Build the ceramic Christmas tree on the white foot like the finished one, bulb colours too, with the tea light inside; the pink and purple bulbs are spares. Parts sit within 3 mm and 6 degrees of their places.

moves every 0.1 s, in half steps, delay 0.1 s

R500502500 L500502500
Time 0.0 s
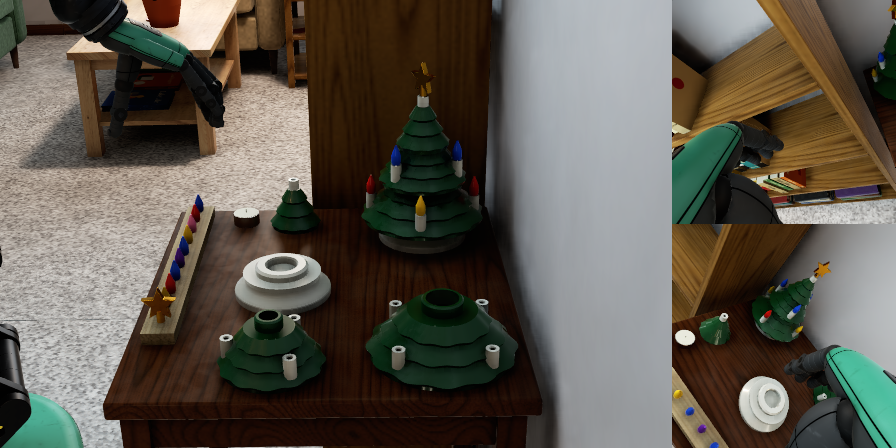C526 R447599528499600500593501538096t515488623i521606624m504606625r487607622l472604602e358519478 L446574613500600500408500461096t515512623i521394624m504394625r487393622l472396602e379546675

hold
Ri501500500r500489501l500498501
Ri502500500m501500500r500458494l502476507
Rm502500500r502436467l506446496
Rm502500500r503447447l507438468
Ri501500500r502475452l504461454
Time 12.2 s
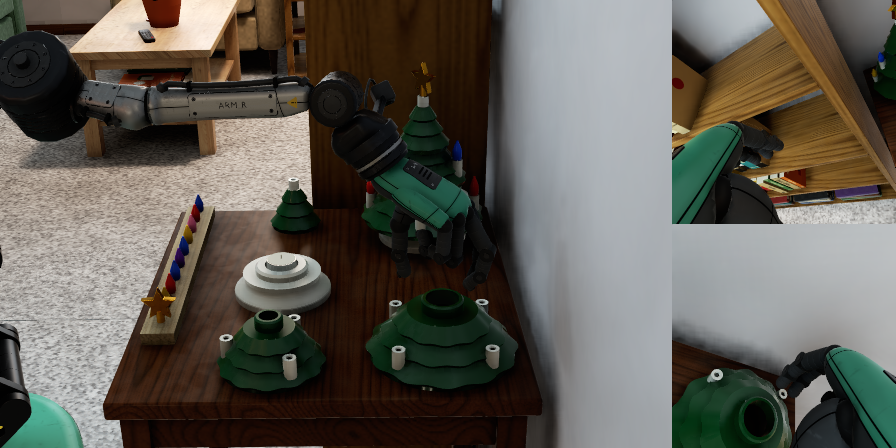C526 R527630488500600500595500470060t515509624i524584626m506584626r490540566l479539559e420581505 L446574613500600500408500461096t515512623i521394624m504394625r487393622l472396602e379546675

hold
R503504504
R505506505
R505514505500502500500
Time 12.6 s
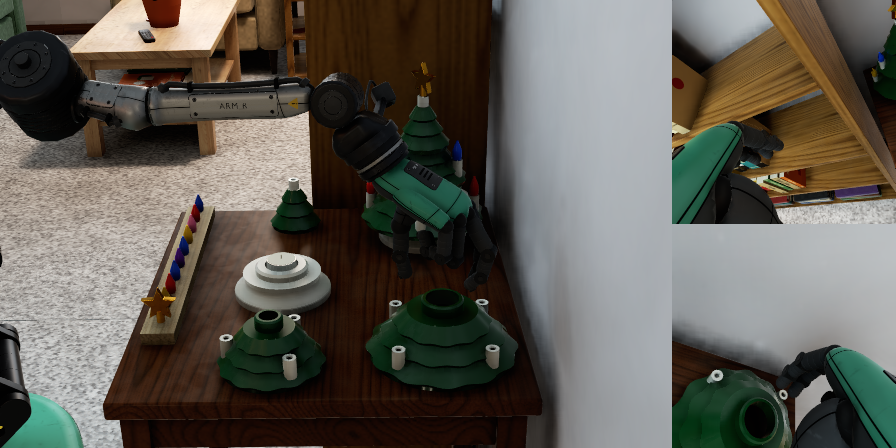C526 R528630489500600500595500470060t515509624i524584626m506584626r490540566l479539559e420581506 L446574613500600500408500461096t515512623i521394624m504394625r487393622l472396602e379546675

R505520503
R504526501
R502528500
R500528500
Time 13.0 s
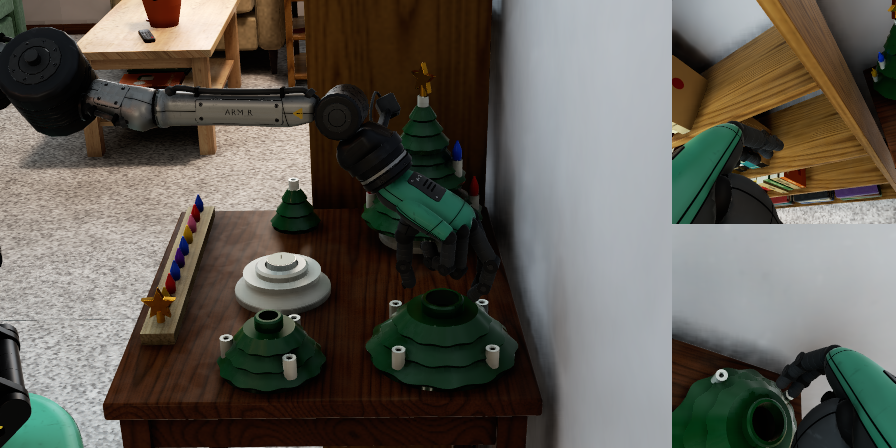C526 R528635489500600500595500469060t515509624i524584626m506584626r490540566l479539559e421581509 L446574613500600500408500461096t515512623i521394624m504394625r487393622l472396602e379546675

R500524500
R500522500
R500518500
R500510500
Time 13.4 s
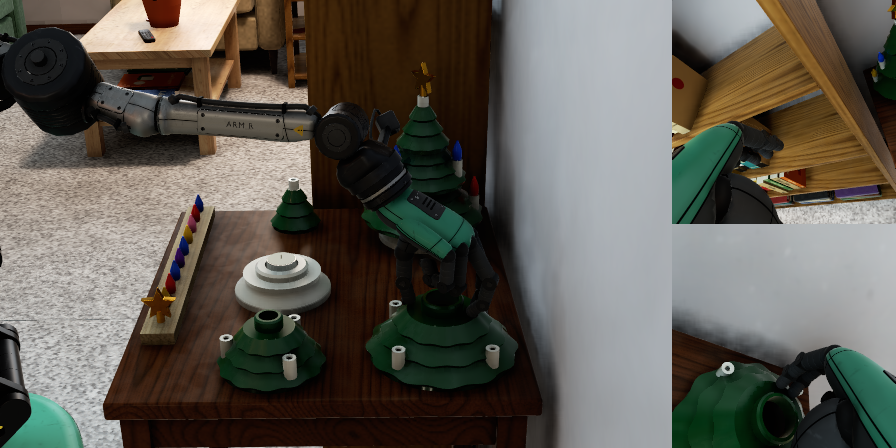C526 R528639489500600500595500469060t515509624i524584626m506584625r490540566l479539559e422581511 L446574612500600500408500461096t515512623i521394624m504394625r487393622l472396602e379546675

Rm500501500
hold
R500508500
Rt500503500i500498500m500498501
Rt500505500i500495500m500496501
hold
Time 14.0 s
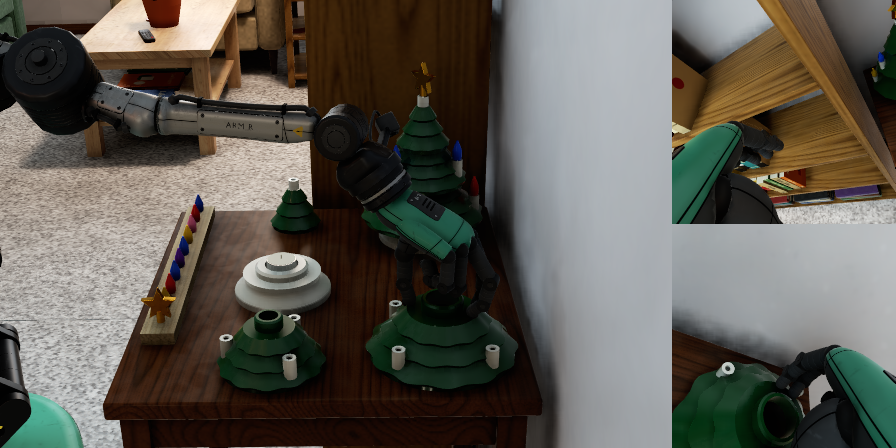C526 R528639489501600500595499469059t515510624i524584626m506583625r490540566l479539559e422581511 L446574613500600500408500461096t515512623i521394624m504394625r487393622l472396602e379546675

Rt501500500i500495500m500495500
Ri500495500m500495500
Rt501500500i500495500m500495500
Ri500494500m500495500
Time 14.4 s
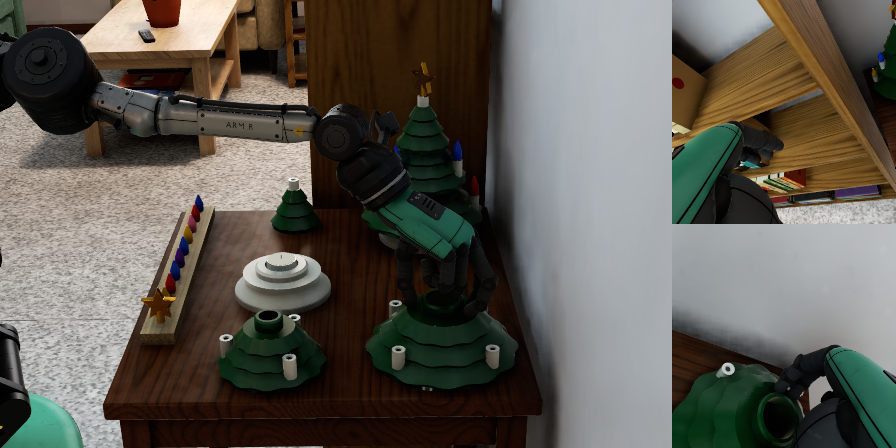C526 R529639489501600500595499469054t515510624i524578626m506580625r490540566l479539559e422581511 L446574613500600500408500461096t515512623i521394624m504394625r487393622l472396602e379546675

Ri500494500m500495500
Ri500494500m500495500
Ri500493500m500495500
Rt500502500i499498499m501500500
Rt501513499i499493499m500496499r500500498l500500499
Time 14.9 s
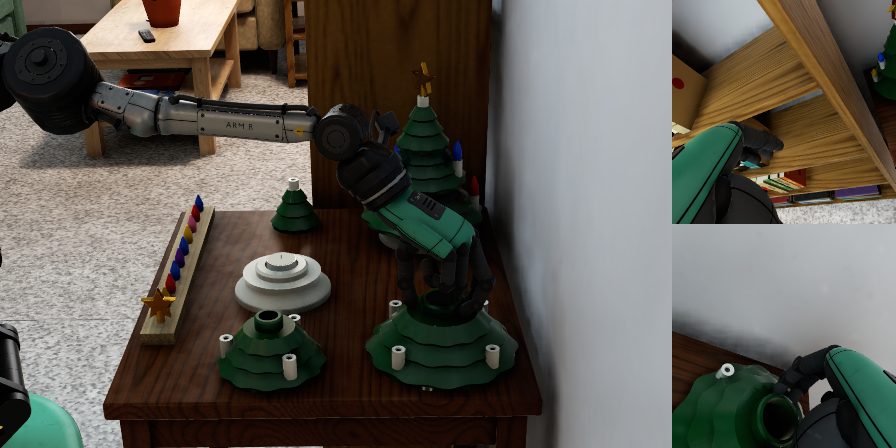C526 R529639489501600500595499469050t515509624i524574626m506574625r490540566l479539559e422581511 L446574613500600500408500461096t515512623i521394624m504394625r487393622l472396602e379546675

Rt501524497i498489497m500491497r500500497l500500497
Rt502532494i498484496m499487496
Rt502531494r500500497
Rt503531494i498482496m500485496r500500497l501501498
R500506498t503530493i498482496m500484495l501501498
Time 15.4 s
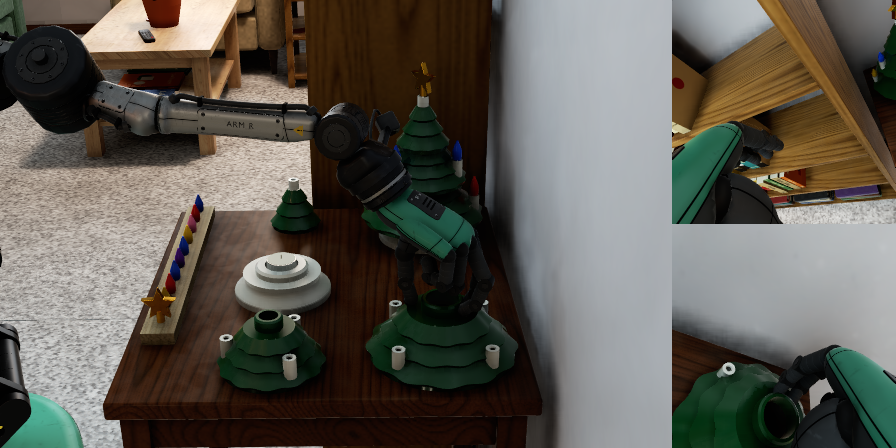C526 R528639490500600500595500469044t514514624i524574625m506574625r491540563l479539557e423581511 L446574613500600500408500461096t515512623i521394624m504394625r487393622l472396602e379546675

R500498498i498482496r499500497l501501498
R498486500l500500498
R486468504m500486496r500500497l500500498
R471452512
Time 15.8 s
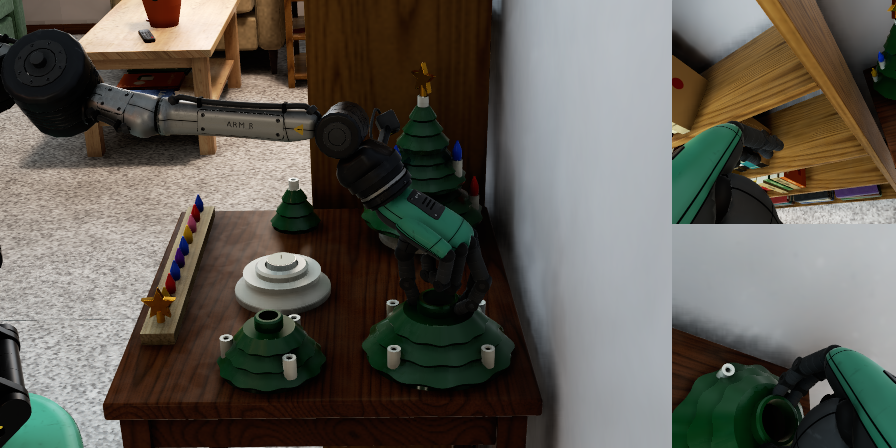C526 R528638489499600500595501469040t514516624i524572625m506571625r490540560l479540554e422582510 L447574612500600500408500461096t515512623i521394624m504394625r487393622l472396602e379546675

R450444521t503529493i499484496m500487496r500501498l500501498
R433444529e436496412
R422450535500498500500e431476410
R416456538r500501499l500501499
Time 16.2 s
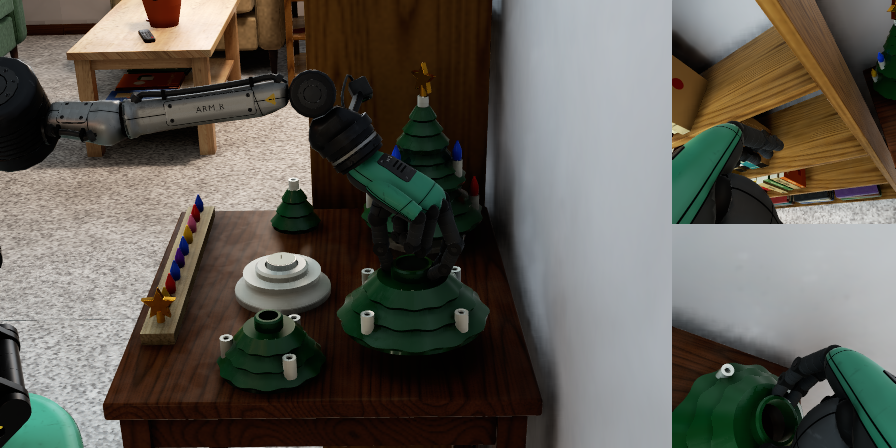C526 R519629493500600500595499469040t515516624i525571625m506571625r490541558l479541552e410585494 L446574612500600500408500461096t515512623i521394624m504394625r487393622l472396602e379546675

R415460540
R415462540
R415470540r499501499
R417478540502498502500
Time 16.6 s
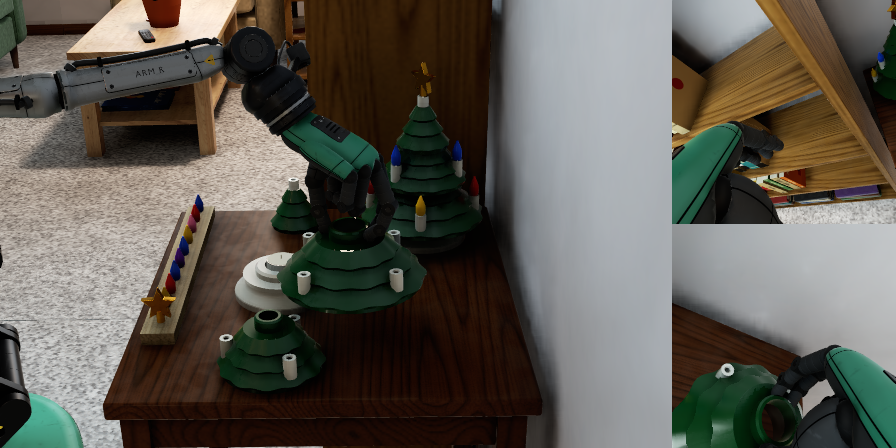C526 R501621501501600499595499469040t515516624i525571625m506571625r490542557l478542551e397574478 L446574612500600500408500461096t515512623i521394624m504394625r487393622l472396602e379546675

R426494534
R441508526
R466518515
R486520504
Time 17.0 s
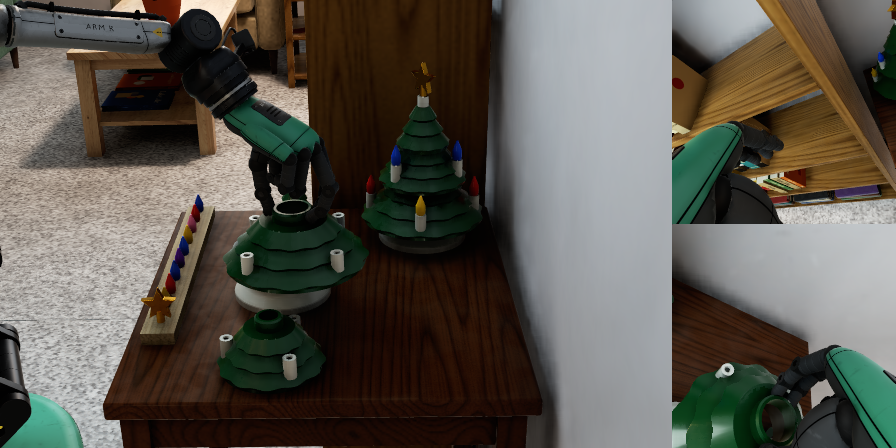C526 R485620508501600500595499470040t515516624i525571625m506571625r490542556l478542551e389551474 L446574613500600500408500461096t515512623i521394624m504394625r487393622l472396602e379546675

R498512500
hold
hold
hold
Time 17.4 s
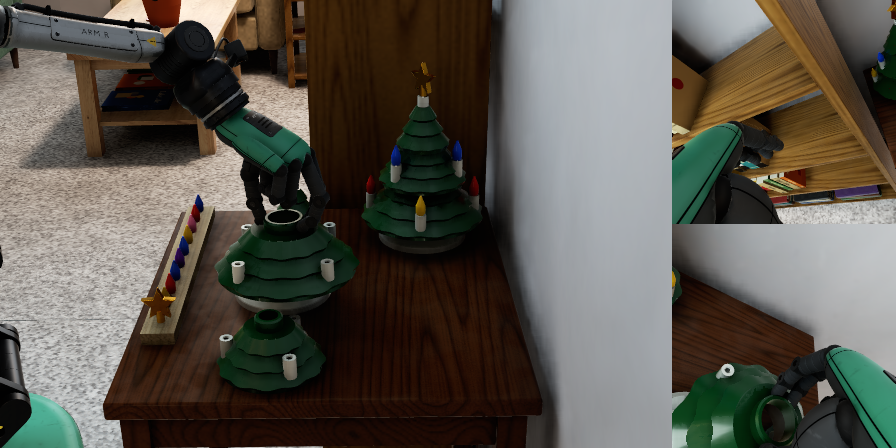C526 R484623508500600500595500469040t515516624i525571625m506571625r490542556l478542551e389550474 L446574612500600500408500461096t515512623i521394624m504394625r487393622l472396602e379546675

hold
hold
R497498510
R493498523
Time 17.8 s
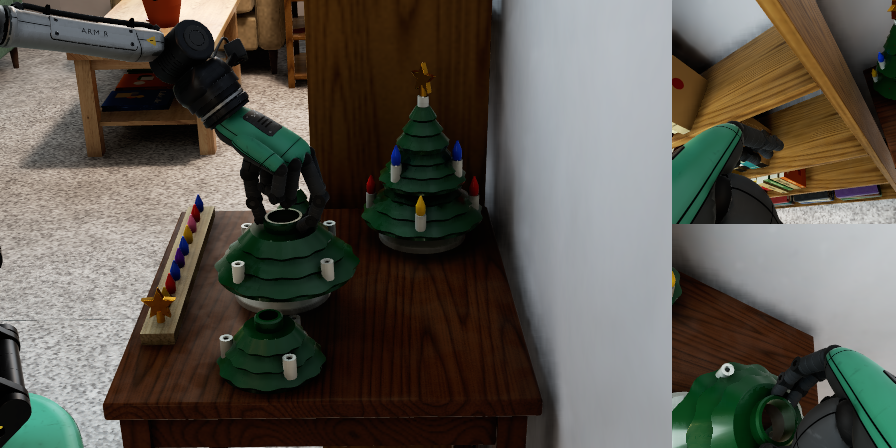C526 R484623508500600500595500469040t515516624i525571625m506571625r490542556l478542551e389550474 L446574612500600500408500461096t515512623i521394624m504394625r487393622l472396602e379546675

R488502544500498500500
R486504560
R486512562
R489518552500498500500
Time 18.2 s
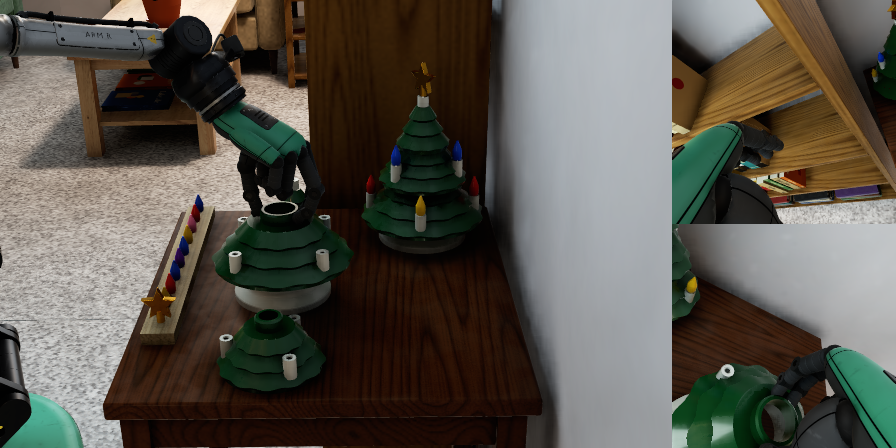C526 R482623517500600500595500470040t515516624i525571625m506571625r490542556l478542551e391556474 L446574612500600500408500461096t515512623i521394624m504394625r487393622l472396602e379546675

R492520531
R498518512
R498516502
R498516500
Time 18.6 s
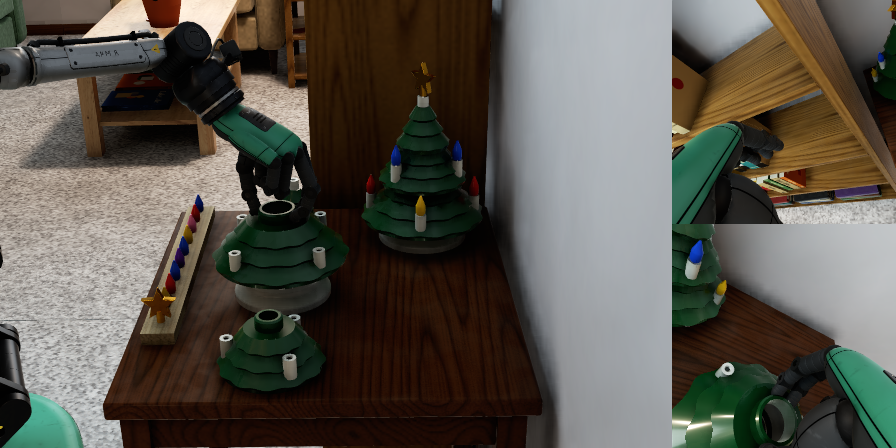C526 R481627524500600500596500471040t515516624i525571625m506571625r490542556l478542551e393567475 L446574612500600500408500461096t515512623i521394624m504394625r487393622l472396602e379546675

R500514500
R500512500
R498508500
R498502500
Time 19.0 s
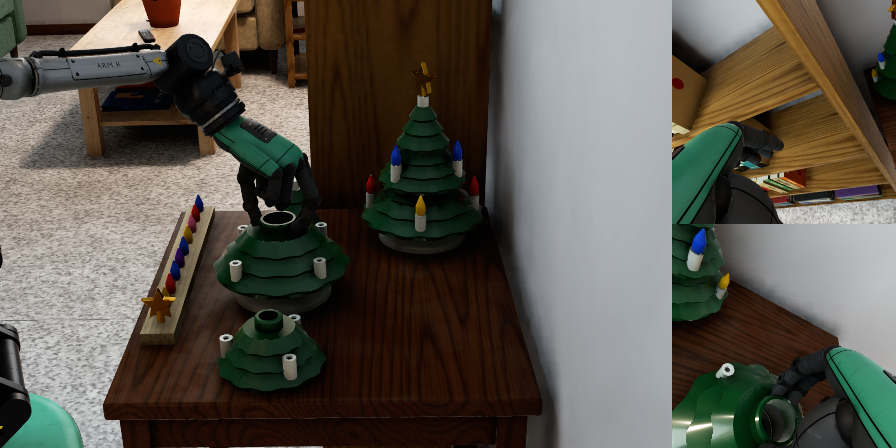C526 R481631524500600500596500471040t515516624i525571625m506571625r490542556l478542551e393569475 L446574612500600500408500461096t515512623i521394624m504394625r487393622l472396602e379546675

hold
hold
hold
R498502500t503522495i497488497m500490496
Rt501508499i499496499m500497499
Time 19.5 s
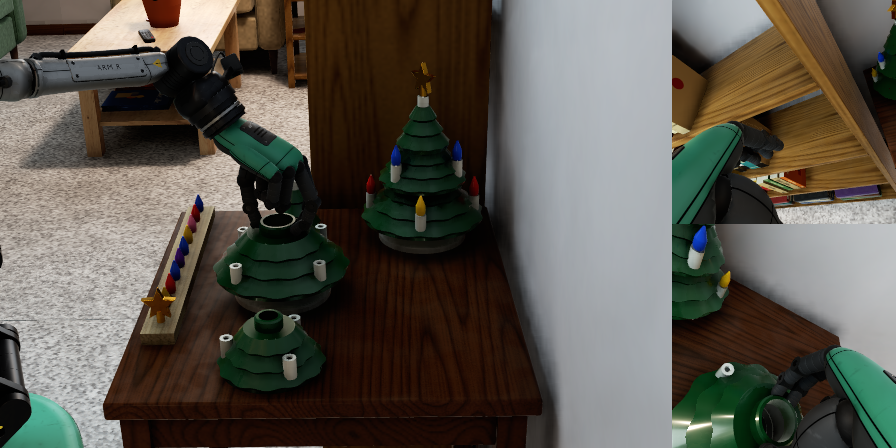C526 R480631524500600500596500471040t515516624i525571625m506571625r490542556l478542551e393569475 L446574612500600500408500461096t515512623i521394624m504394625r487393622l472396602e379546675

Rt500499500i500501500m500501500
R500498500t499499500i501501500
R500488500t499498500i500501500m500502500
R496480503500498500500t499498500i500502500m500502500
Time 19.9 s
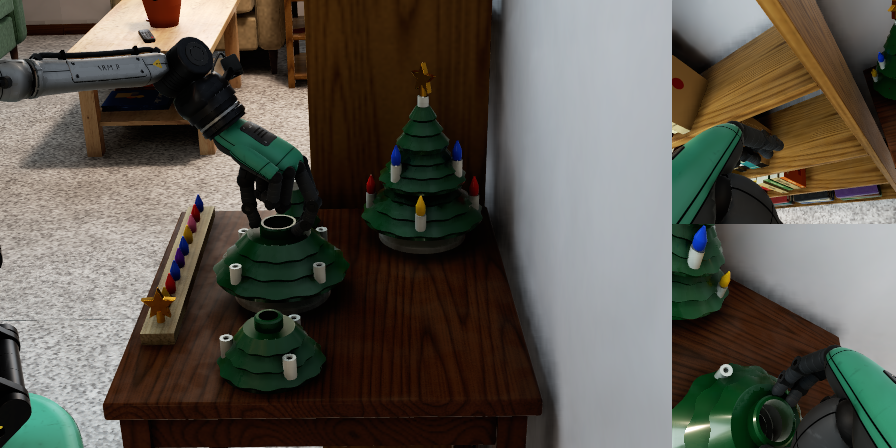C526 R481631524500600500596500471044t515514624i525573626m506572625r490542556l478542551e393569475 L446574612500600500408500461096t515512623i521394624m504394625r487393622l472396602e379546675

R489472512500492500500t500496500i500507500m500507500r500499501l500499501
R483470523500482500500t500498500i500507500m500507500r501497503
R469478539500474500500t501500500i499505500r500498506l501498505
R457490554500468500500t500502500r500499505l501499503
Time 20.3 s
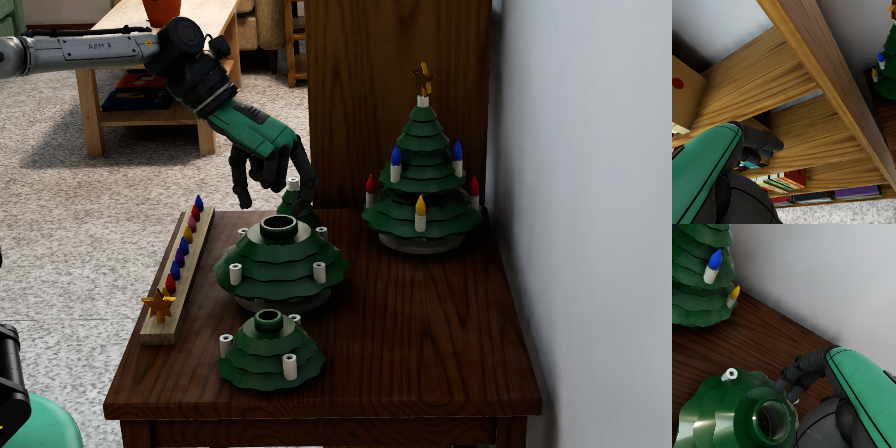C526 R478624528500600500598500480053t515511624i525579626m506579625r490540558l478541552e392563474 L446574612500600500408500461096t515512623i521394624m504394625r487393622l472396602e379546675

R452502561498464500500l500499503
R452510561498464502500r500500502l500499504
R454514561500464502500t500501500r500500502
R454516561502464500500r500500502l501500504
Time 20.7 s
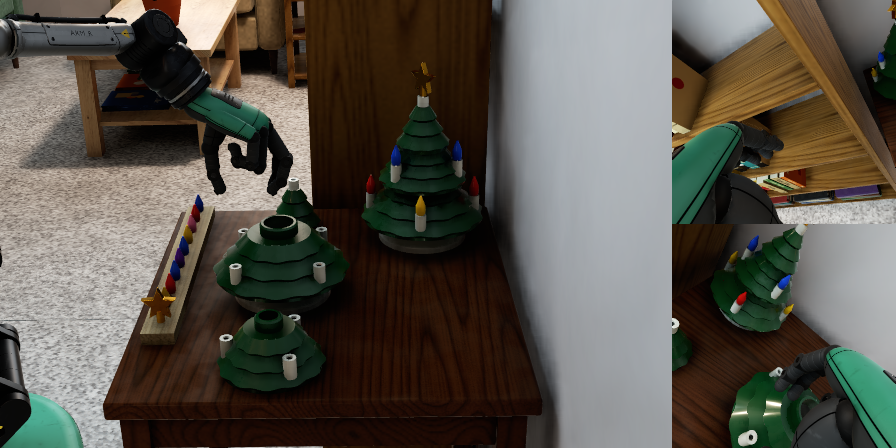C526 R468625540500600499600500506052t515513624i524580626m506580625r490540563l478539557e391557474 L446574613500600500408500461096t515512623i521394624m504394625r487393622l472396602e379546675

R454516559502464500500r500500502
R454516559500464500500r500500502
R454518561500466500500
R456520561500466500500
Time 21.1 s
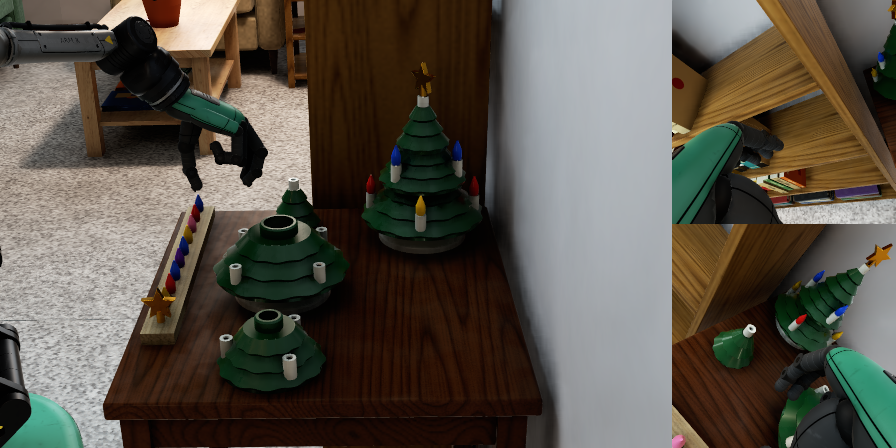C526 R458628553501600500595500532052t515513624i524580626m506580625r490540565l479539560e391559474 L446574613500600500408500461096t515512623i521394624m504394625r487393622l472396602e379546675

R456522559500464502500
R455522557500464502500
R459526552500468500500
R464530547502470500500
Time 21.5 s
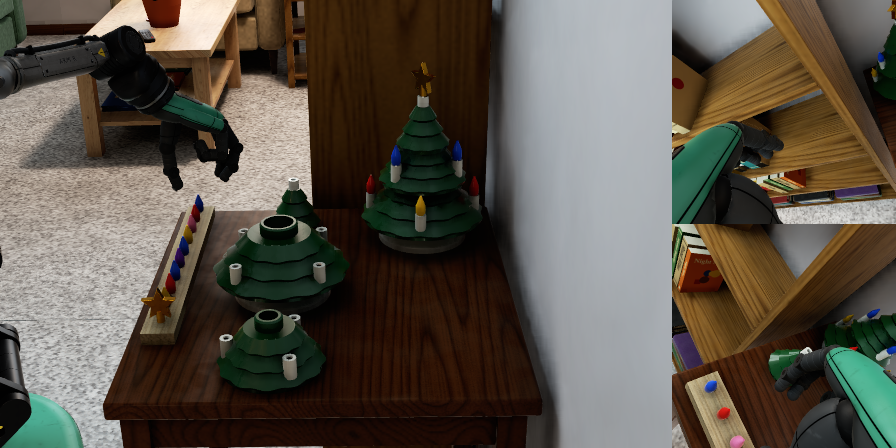C526 R449632566500600500583500556052t515513624i524580626m506580625r490540566l479539560e393570475 L446574612500600500408500461096t515512623i521394624m504394625r487393622l472396602e379546675

R478528531502478500500
R490526514500486500500
R497516505
hold
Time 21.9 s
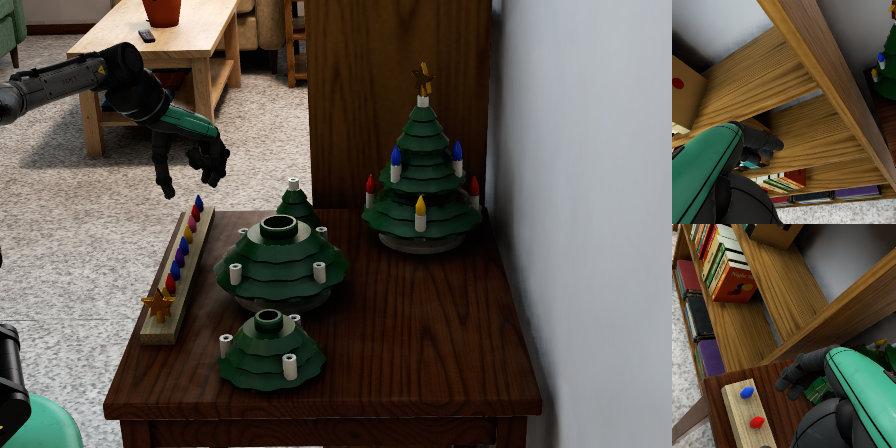C526 R444637572500600500574500567052t515513624i524580626m506580625r490540566l479539560e393579477 L446574613500600500408500461096t515512623i521394624m504394625r487393622l472396602e379546675

R500502500
hold
Rt500503500i500497500m500497500
R502508500t500508500i500491500m500491500
R502514502t500512500i500488500m500488500
R502518502t500511500i500489500m500489500
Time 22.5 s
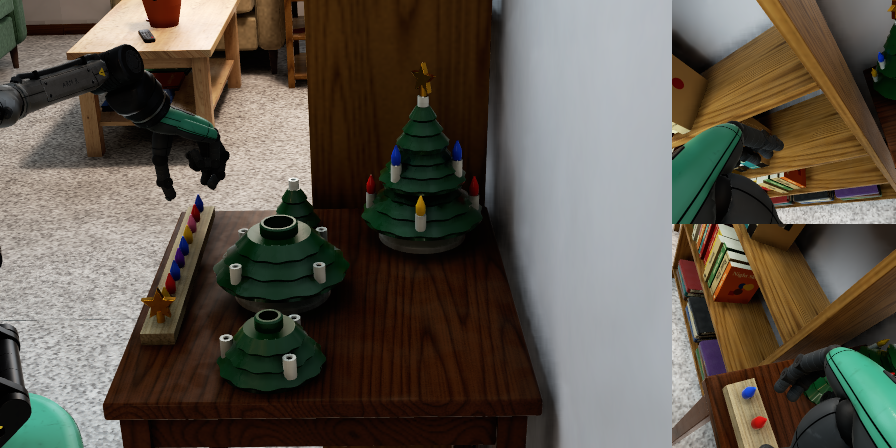C526 R444638572500600500574500567046t515516624i524577626m506577625r490540566l479539560e393580477 L446574613500600500408500461096t515512623i521394624m504394625r487393622l472396602e379546675

R502518500t500504500m500495500
R500516500t500503500m500497500
R498518500i499498499
R498522500t501508498i499495498m500495498r500501499l500500498
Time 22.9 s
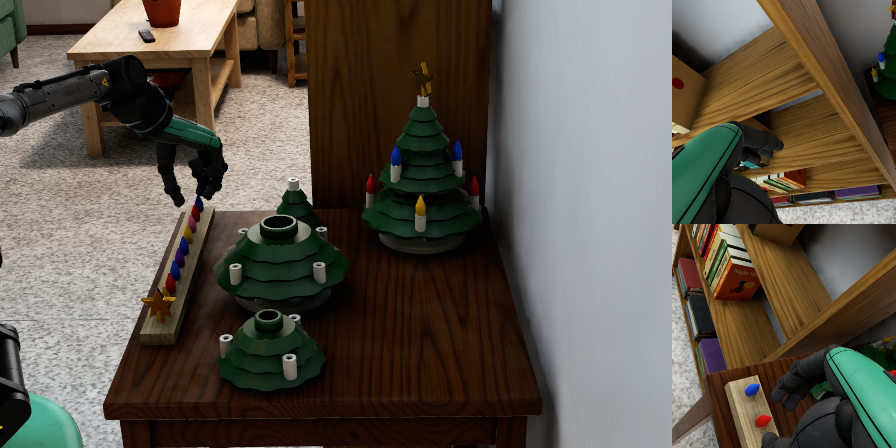C526 R445641572500600500574500567027t515525625i524566626m506567625r490540566l479539560e393582478 L446574613500600500408500461096t515512623i521394624m504394625r487393622l472396602e379546675

R500526500t500501500i500499500m500499500r500500501l500500499
R500526500t500506499i500498500m500497499r500500499
R500522500t500498501i500503501m500502501r500500501l500500501
R500516500
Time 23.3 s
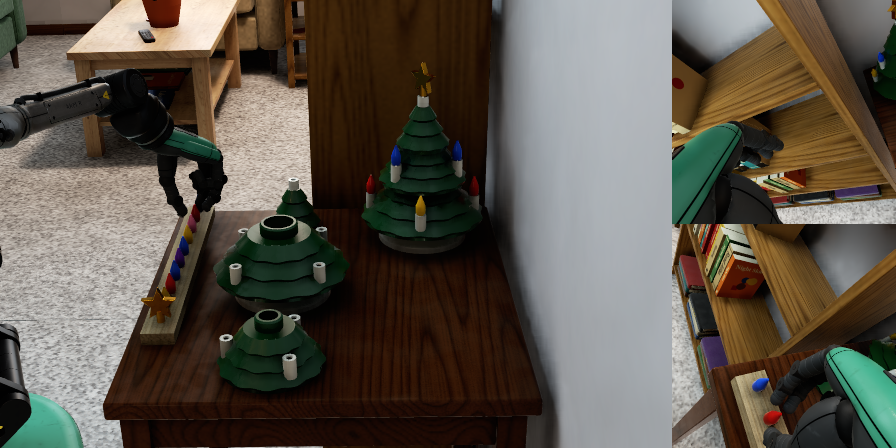C526 R445646572500600500574500567020t515529624i524564625m506564625r490540566l479539559e392584479 L446574613500600500408500461096t515512623i521394624m504394625r487393622l472396602e379546675

R500512500
Rt500499500
R500504500
hold
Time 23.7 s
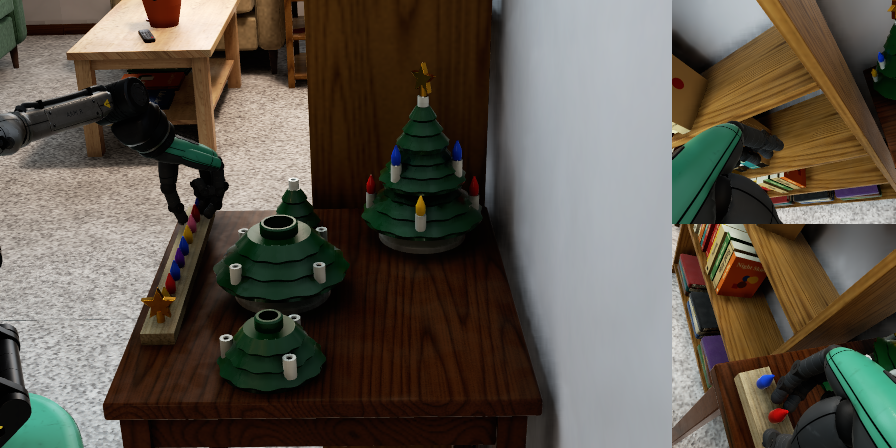C526 R445648572500600500574500567023t515528624i523566625m506566625r490540566l478539560e392586479 L446574613500600500408500461096t515512623i521394624m504394625r487393622l472396602e379546675

hold
Rt500505500i500495500m500495500
hold
Ri500495500m500495500
Rt500504500i500495500m500495500
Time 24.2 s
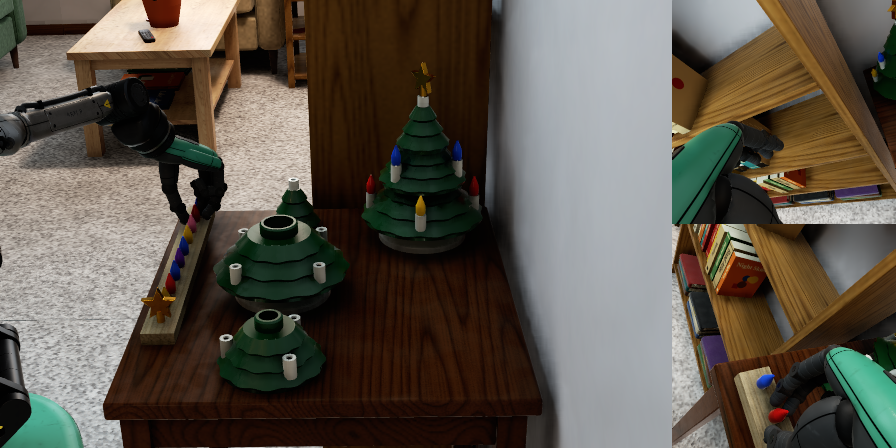C526 R445648572500600500574500567015t515532624i523562625m506562625r490540566l478539560e392586479 L446574613500600500408500461096t515512623i521394624m504394625r487393622l472396602e379546675

Rt500504500i500495500m500495500
Rt500504500i500495500m500495500
Rt500504500i500494500m500495500
Rt499500500i500499500m500497500
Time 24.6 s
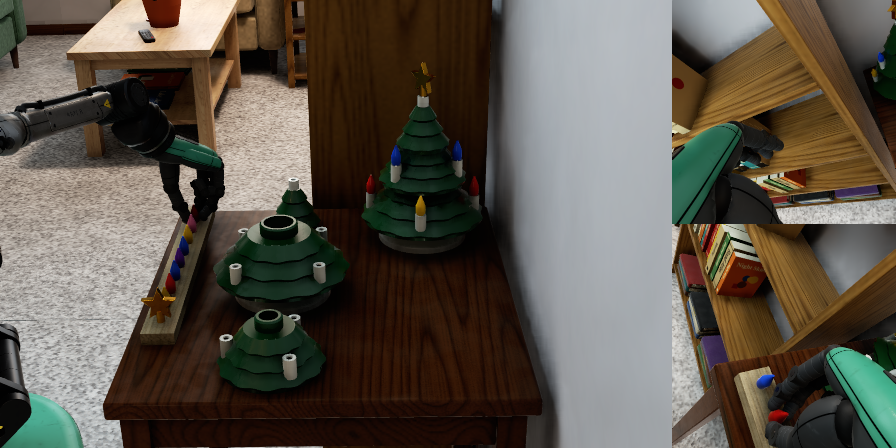C526 R445648572500600500574500567007t516535625i524557626m506557626r490540566l478539560e392586479 L446574613500600500408500461096t515512623i521394624m504394625r487393622l472396602e379546675

Rt500505499i500497499m500498499
Rt500509497i499496498m500497498r500500497l501500498
Rt501513496i499494498m500496497
Rt501510496i499495498r500500497l501500497
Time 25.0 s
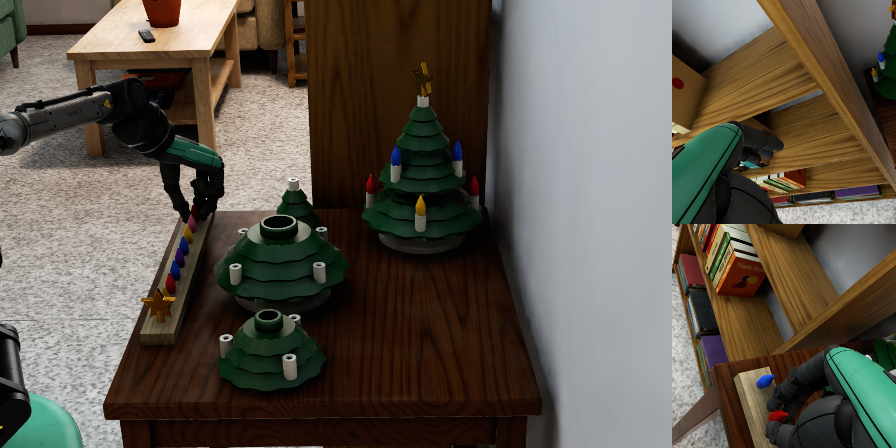C526 R445648572500600500574500567005t515536625i524556626m506556626r490540565l479539559e392586479 L446574613500600500408500461096t515512623i521394624m504394625r487393622l472396602e379546675

R500496500t501510497i499494498m500494498r500500497l501500497
R500486500t501510497i498493498m500494498r500500497
R501472496r500500497l500500498
R508458487t501511497r500500497l500500498
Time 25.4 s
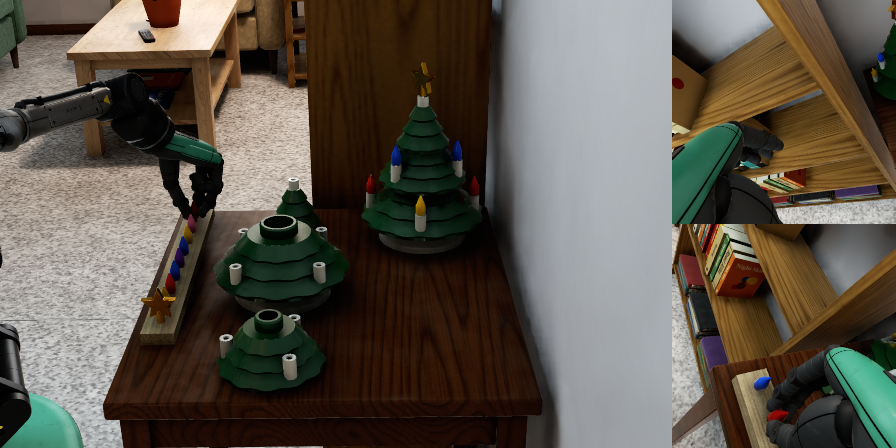C526 R445646572500600500574500567004t515536624i524556626m507555626r490540561l479539555e392585479 L446574613500600500408500461096t515512623i521394624m504394625r487393622l472396602e379546675

R520450469
R531450447502498500500r500501497l500501498
R541458432
R548464425
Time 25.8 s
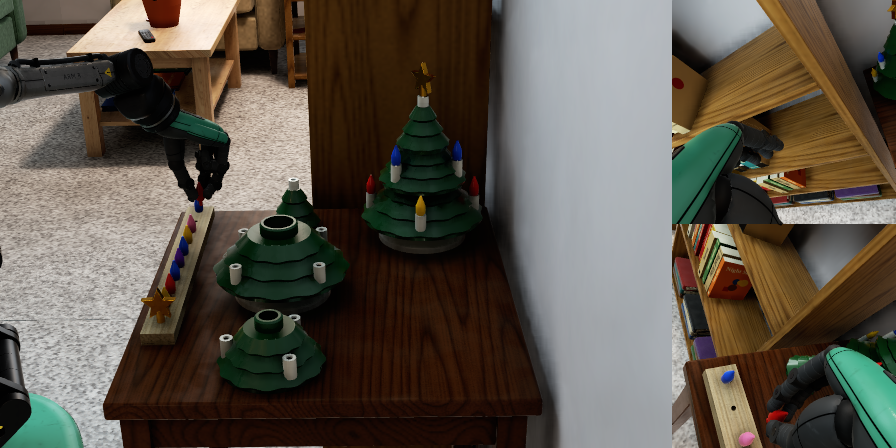C526 R450635563500600501574499568004t515536625i524556626m507555626r490540558l479540553e392570475 L446574612500600500408500461096t515512623i521394624m504394625r487393622l472396602e379546675

R552470422498500500500r500501499l500501498e488404500
R552472420e482426500
R548480425t502512496i499493497m499494497r500501499
R541490434r499501499
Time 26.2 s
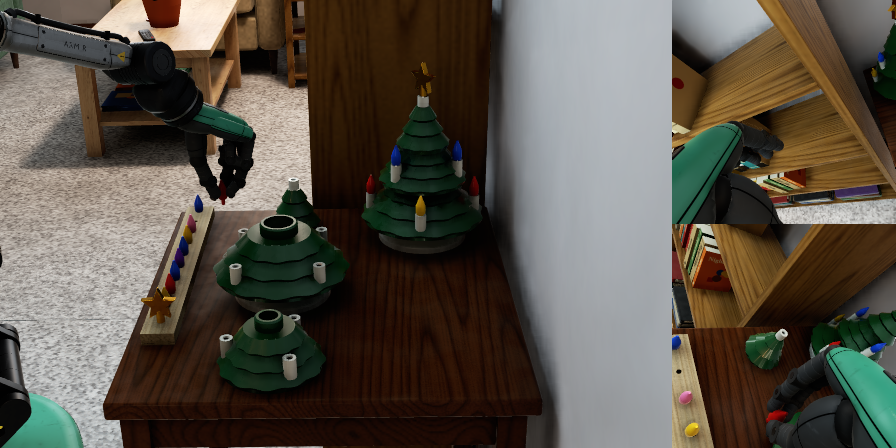C526 R461629546500600500574500568004t515536625i524556626m507555626r490541557l478541551e390549474 L446574613500600500408500461096t515512623i521394624m504394625r487393622l472396602e379546675

R530502452r499501499l500501500
R516514472
R507516489
hold
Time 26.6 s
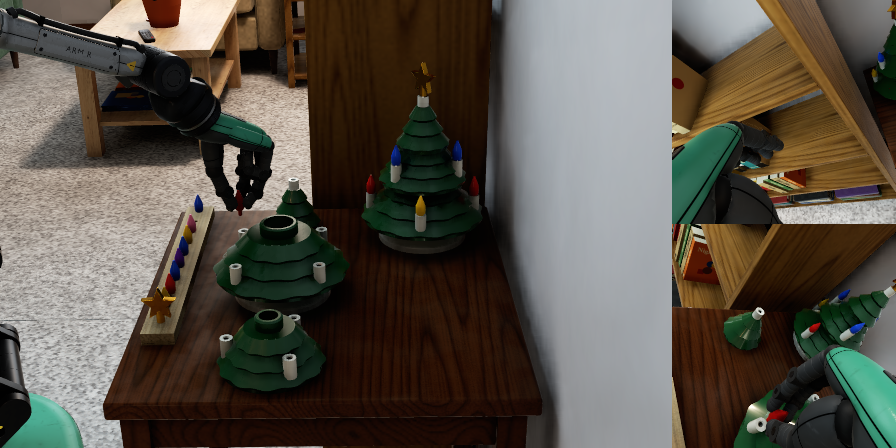C526 R466629537500600500574500568003t516537624i524556626m506555625r490542556l478542551e388547474 L446574612500600500408500461096t515512623i521394624m504394625r487393622l472396602e379546675

R500504500
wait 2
R500510500
R500518502498500500500
R500518502
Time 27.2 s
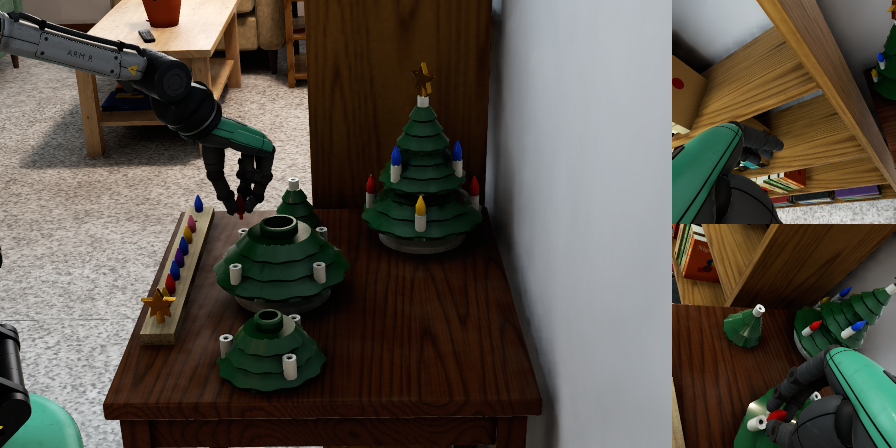C526 R467630537500600500574500568003t516537624i524556626m506555625r490542556l478542551e389548474 L446574612500600500408500461096t515512623i521394624m504394625r487393622l472396602e379546675

R500516500
R500516500
R500516500
R500514500
